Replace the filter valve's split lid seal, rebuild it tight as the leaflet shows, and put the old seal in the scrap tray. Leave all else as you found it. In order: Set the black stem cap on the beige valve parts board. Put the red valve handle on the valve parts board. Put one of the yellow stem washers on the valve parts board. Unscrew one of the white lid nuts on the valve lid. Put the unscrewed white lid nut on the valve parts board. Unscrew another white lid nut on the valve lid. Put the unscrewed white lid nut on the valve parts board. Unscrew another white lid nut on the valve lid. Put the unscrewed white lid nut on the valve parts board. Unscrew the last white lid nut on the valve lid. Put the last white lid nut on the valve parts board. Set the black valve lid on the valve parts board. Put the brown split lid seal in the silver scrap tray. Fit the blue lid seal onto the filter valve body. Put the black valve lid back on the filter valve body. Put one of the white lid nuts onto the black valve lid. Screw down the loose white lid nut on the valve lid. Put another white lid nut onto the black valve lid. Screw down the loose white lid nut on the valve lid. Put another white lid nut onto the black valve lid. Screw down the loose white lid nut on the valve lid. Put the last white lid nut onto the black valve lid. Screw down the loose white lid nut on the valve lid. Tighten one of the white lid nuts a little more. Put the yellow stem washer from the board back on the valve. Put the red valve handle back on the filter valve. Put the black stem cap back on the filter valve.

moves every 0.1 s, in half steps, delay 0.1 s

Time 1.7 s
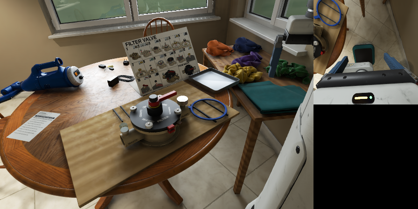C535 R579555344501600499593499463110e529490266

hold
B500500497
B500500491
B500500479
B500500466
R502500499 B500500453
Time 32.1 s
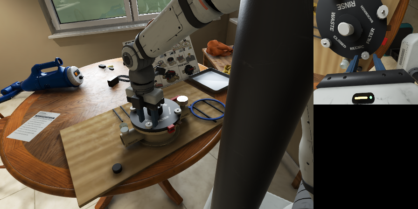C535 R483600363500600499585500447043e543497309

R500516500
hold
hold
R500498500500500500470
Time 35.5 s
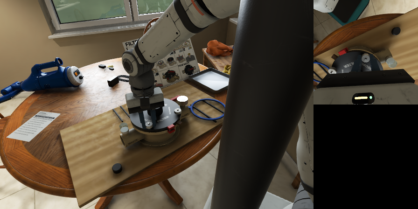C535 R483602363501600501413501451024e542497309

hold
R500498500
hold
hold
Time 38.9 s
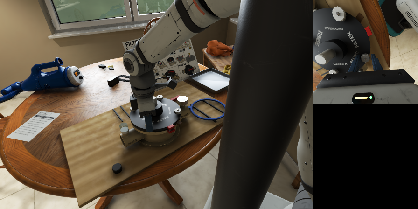C535 R483602363500600500487500401034e542497309

R500500500500602500500
R500500500500564500500
hold
hold
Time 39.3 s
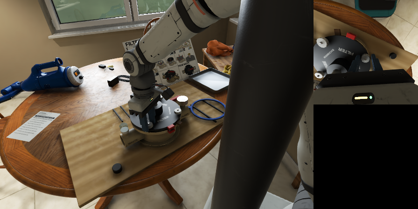C535 R483602363500600500450500413034e542497309

R500500500500500500480
hold
hold
hold
hold
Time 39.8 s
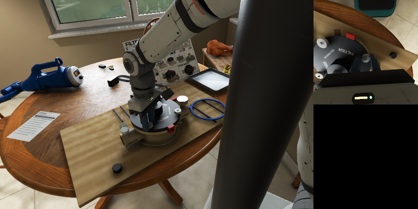C535 R483602363500600500450500413026e542497309

hold
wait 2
R499498498500454500500
R499498498500408500500
R499498498500390500500
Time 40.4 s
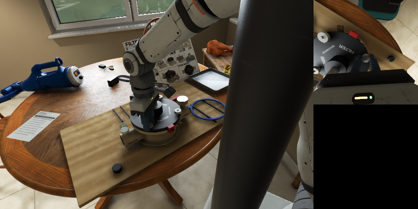C535 R483602363500600500491500400025e542497309

R500498500501388502500
R500498500501388502500
R500498500501388502500
R500498500500390500500
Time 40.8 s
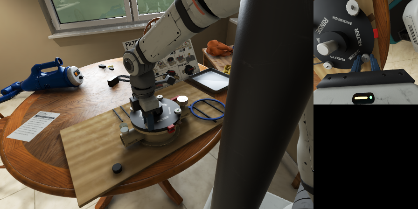C535 R483602363500600499569499427025e542497309

R500498500503390501500
R500498500501390502500
R500498500501390502500
R500498500501390502500
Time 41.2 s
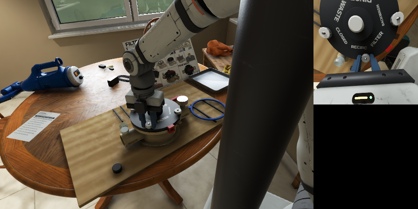C535 R483602363500600499600500492025e542497309

R500498500501390502500
R500498500501390502500
R500498500501388502500
R500498500501388502500
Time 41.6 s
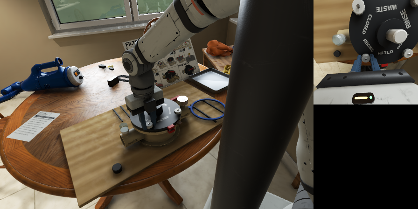C535 R483602363501600500565499576025e542497309

R500498500501390502500
R500498500501390502500
R500498500501390502500
R500498500501390502500
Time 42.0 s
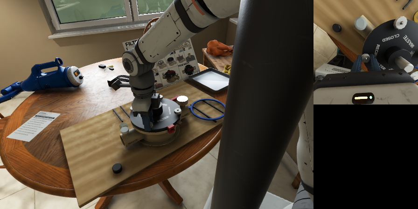C535 R483602363500600500488500599025e542497309

R500498500500390500500
R500498500500390500500
R500498500500390500500
R500498500501388502500
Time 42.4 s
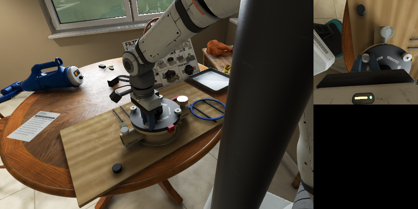C535 R483602363500600500425500566025e542497309

R500498500501388502500
R500498500501390502500
R500498500501390502500
R500498500501390502500
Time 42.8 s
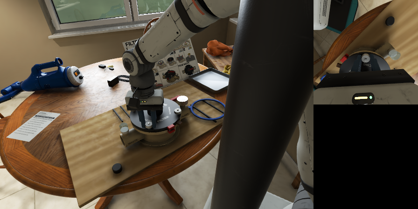C535 R483602363501600500402501478025e542497309

R500498500501398502515
R500498500501436502508
R500500500501476502500
hold
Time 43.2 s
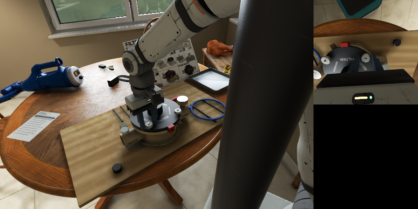C535 R483602363500600500418500442039e542497309

hold
hold
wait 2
R502498499500548500500
R502498499498594501500
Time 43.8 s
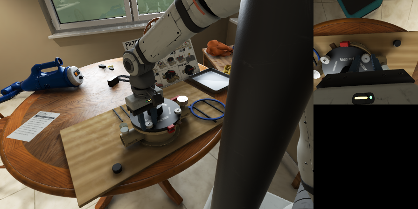C535 R483602363500600500411500454033e543497309

R500500500498608501500
R500500500499610498500
R500500500499610498500
R500500500500610500500
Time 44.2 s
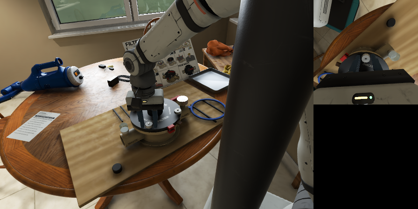C535 R483602363500600500403500525033e543497309

R500500500500610500500
R500500500500610500500
R500500500499610498500
R500500500497610499500
